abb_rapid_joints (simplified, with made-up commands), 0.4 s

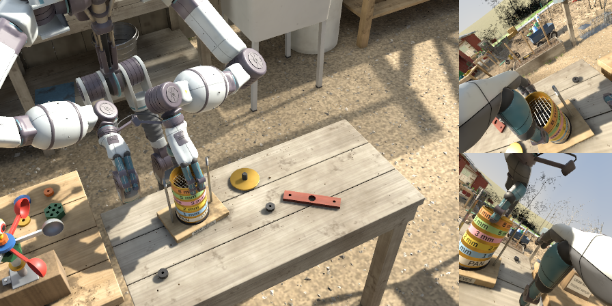R joints 84 49 -128 136 -24 -105 120, 503 -193 933, 59 -13 -79, 77 -18 61, 119, tips 21 -14 151, 33 130 154, 9 130 155. L joints 56 22 -60 114 16 -98 63, 620 -50 976, 1 0 -100, -100 -1 -1, 95, tips 21 -1 154, 34 -116 155, 9 -117 154. Torso joints 547. Base. Camera 1568 -449 2088, -61 36 -71, 55 83 -5
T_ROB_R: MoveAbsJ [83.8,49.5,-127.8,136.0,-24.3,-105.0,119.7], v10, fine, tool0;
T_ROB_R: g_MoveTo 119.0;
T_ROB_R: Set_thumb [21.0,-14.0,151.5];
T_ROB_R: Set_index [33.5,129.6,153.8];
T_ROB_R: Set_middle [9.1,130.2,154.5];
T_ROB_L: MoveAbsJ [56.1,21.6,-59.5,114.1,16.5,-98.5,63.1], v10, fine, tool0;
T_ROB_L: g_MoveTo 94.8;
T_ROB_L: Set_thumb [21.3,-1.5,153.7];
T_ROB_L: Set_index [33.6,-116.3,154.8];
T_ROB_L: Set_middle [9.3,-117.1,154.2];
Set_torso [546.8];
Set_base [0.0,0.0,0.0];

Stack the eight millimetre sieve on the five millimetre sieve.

T_ROB_R: MoveAbsJ [83.9,49.5,-127.8,136.0,-24.3,-105.0,119.7], v10, fine, tool0;
T_ROB_R: Set_thumb [21.0,-14.3,152.2];
T_ROB_R: Set_index [34.3,129.5,153.9];
T_ROB_R: Set_middle [9.1,130.3,154.5];
T_ROB_L: MoveAbsJ [56.0,21.6,-59.5,114.3,16.6,-98.8,63.0], v10, fine, tool0;
T_ROB_L: g_MoveTo 83.0;
T_ROB_L: Set_thumb [21.2,-0.4,153.7];
T_ROB_L: Set_index [33.6,-117.5,154.7];
T_ROB_L: Set_middle [9.2,-118.4,154.3];
Set_base [-0.1,-0.1,0.0];
